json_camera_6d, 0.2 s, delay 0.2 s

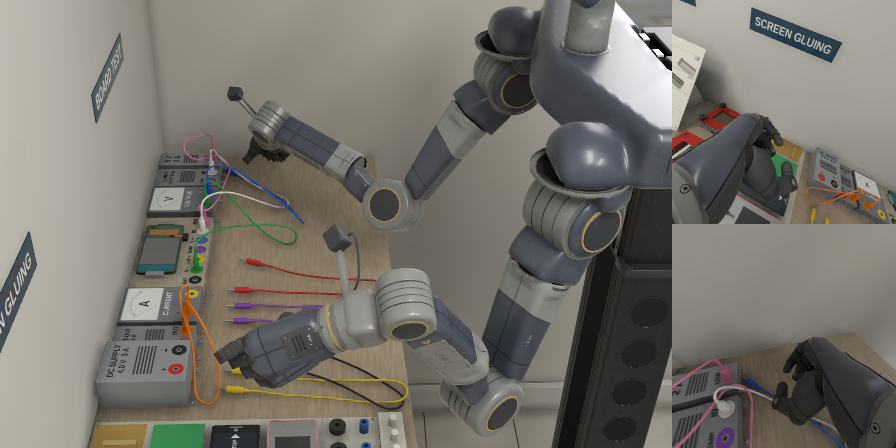R -178 -144 1923, -49 54 69, 52 -45 72, 6, tips 18 32 106, 18 62 108, 6 43 74, -10 40 67, -22 39 59. L -120 152 1143, -52 15 84, 76 -35 54, 14, tips 17 -27 106, 17 -68 108, 6 -44 74, -10 -40 66, -21 -39 60. Base. Camera 999, 1 -84 -55
{"right": {"position": [-0.178, -0.144, 1.923], "rotation": [-0.697, -0.715, 0.060, 0.523, -0.449, 0.724], "gripper": 0.006, "thumb": [0.018, 0.032, 0.106], "index": [0.018, 0.062, 0.108], "middle": [0.006, 0.043, 0.074], "ring": [-0.010, 0.040, 0.067], "little": [-0.022, 0.039, 0.059]}, "left": {"position": [-0.120, 0.152, 1.143], "rotation": [-0.378, -0.923, -0.068, 0.763, -0.353, 0.542], "gripper": 0.014, "thumb": [0.017, -0.027, 0.106], "index": [0.017, -0.068, 0.108], "middle": [0.006, -0.044, 0.074], "ring": [-0.010, -0.040, 0.066], "little": [-0.021, -0.039, 0.060]}, "base": [0.000, 0.000, 0.000]}

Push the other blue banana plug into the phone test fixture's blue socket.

{"right": {"position": [-0.177, -0.142, 1.926], "rotation": [-0.676, -0.735, 0.063, 0.545, -0.440, 0.714], "gripper": 0.006, "thumb": [0.018, 0.032, 0.107], "index": [0.018, 0.062, 0.108], "middle": [0.006, 0.043, 0.074], "ring": [-0.010, 0.040, 0.067], "little": [-0.021, 0.039, 0.059]}, "left": {"position": [-0.120, 0.152, 1.143], "rotation": [-0.378, -0.923, -0.069, 0.763, -0.353, 0.542], "gripper": 0.014, "thumb": [0.016, -0.027, 0.107], "index": [0.018, -0.068, 0.108], "middle": [0.006, -0.044, 0.074], "ring": [-0.010, -0.040, 0.066], "little": [-0.021, -0.039, 0.060]}, "base": [0.000, 0.000, 0.000]}
